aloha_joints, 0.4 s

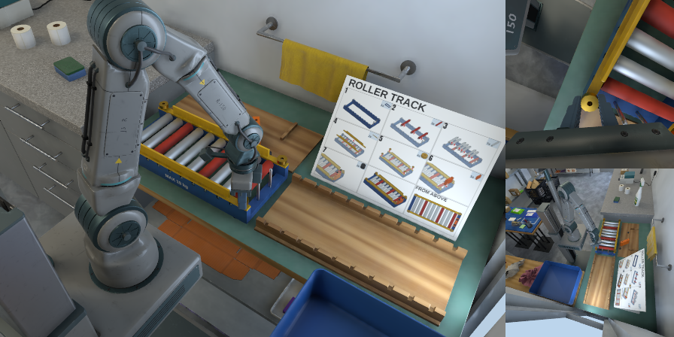R joints 17 11 -5 140 2 29 -145, 349 -119 82, 0 0 -100, 86 51 0, 27. Torso joints 475. Base. Camera -247 -539 912, 59 39 -70, 56 -83 1
[0.304, 0.188, -0.095, 2.441, 0.041, 0.512, -2.535, 0.25, 0.475, 0.000, 0.000, 0.000]

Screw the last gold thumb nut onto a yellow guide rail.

[0.120, 0.195, -0.291, 2.443, 0.115, 0.512, -1.629, 0.00, 0.475, 0.000, 0.000, 0.000]
